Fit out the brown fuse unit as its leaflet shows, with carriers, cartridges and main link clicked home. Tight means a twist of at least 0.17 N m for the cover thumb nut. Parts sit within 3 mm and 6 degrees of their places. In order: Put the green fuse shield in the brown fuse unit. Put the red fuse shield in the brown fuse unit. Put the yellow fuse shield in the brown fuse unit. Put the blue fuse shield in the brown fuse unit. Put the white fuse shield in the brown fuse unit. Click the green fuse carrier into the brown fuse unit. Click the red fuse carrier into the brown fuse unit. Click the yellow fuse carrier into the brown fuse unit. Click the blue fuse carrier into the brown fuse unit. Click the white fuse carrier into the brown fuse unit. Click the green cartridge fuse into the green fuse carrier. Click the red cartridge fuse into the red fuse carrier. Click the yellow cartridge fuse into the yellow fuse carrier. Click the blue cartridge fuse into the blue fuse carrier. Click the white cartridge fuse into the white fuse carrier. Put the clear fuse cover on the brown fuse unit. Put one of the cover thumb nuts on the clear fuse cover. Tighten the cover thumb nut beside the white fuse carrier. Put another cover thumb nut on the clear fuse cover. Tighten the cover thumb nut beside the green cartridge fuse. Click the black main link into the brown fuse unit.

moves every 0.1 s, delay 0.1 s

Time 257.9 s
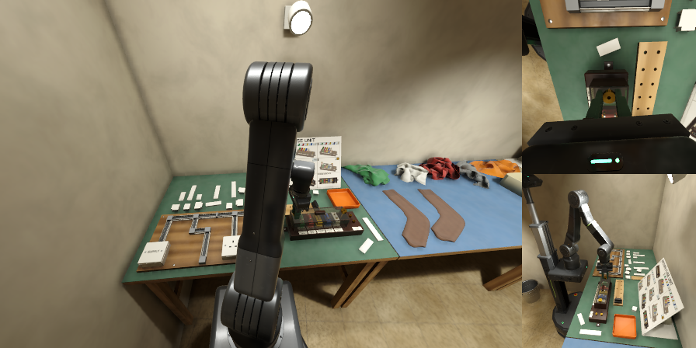C537 R538649374500600500506500600021e507517327

R500500499500554500500
R500500499500554500500
R499500499500554500500
R499500499500554500500
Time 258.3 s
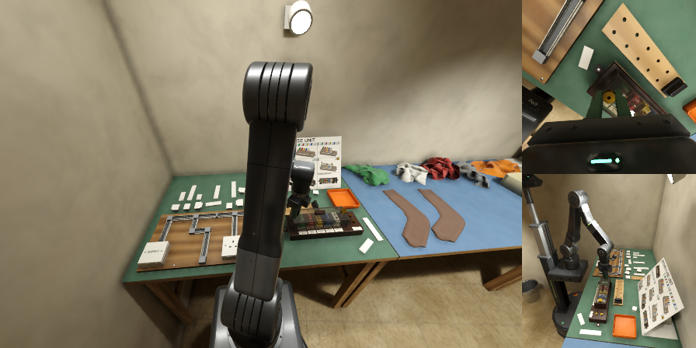C537 R538649374500600500575500566021e507517327

R499500499500554500500
R499500499500553500500
R499500499500553500500
R499500499500554500500
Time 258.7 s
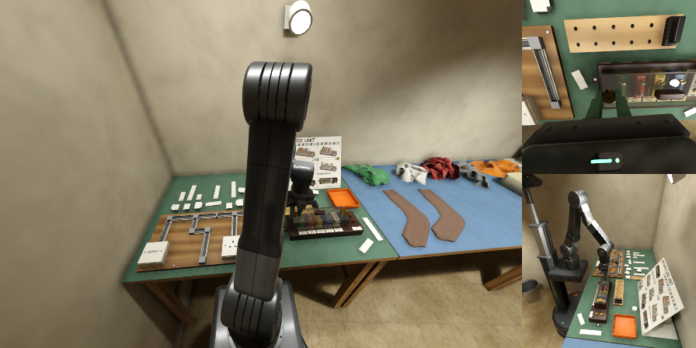C537 R538649374500600500600500493021e507517327

R499500499500554500500
R499500499500554500500
R499500499500554500500
R499500499500554501500
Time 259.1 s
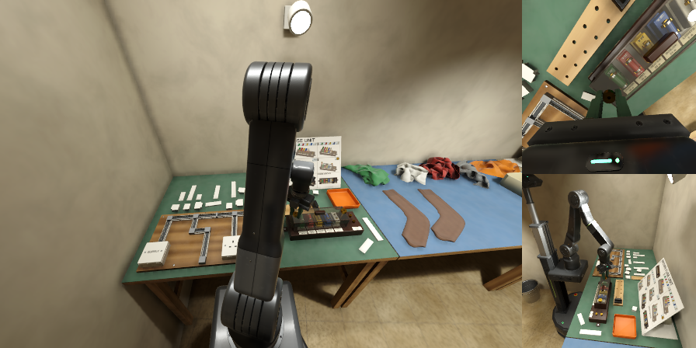C537 R538649374501600500565500424021e507517327

R499500499500554501500
R499500499500554500500
R499500499500554500500
R499500499500554500500
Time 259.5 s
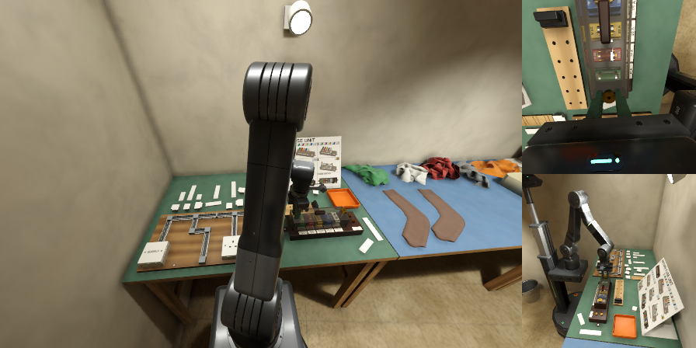C537 R538649374500600500491500400021e507517327

R499500499500554500500
R499500500500554500500
R499500500500554500500
R499500500500554500500
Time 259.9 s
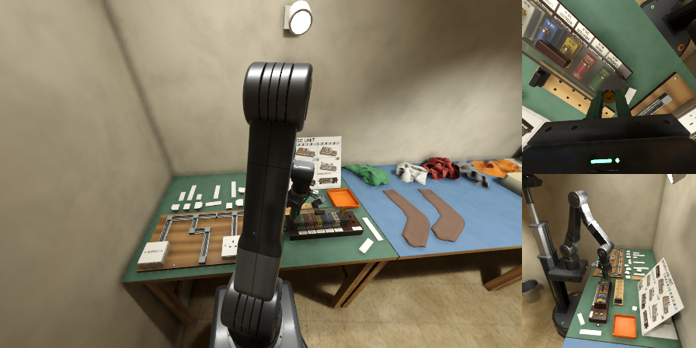C537 R538649374500600500423500437021e507517327

R499500500500554500500
R499500500500550500500
R499500500500531500500
R499500500500512500500
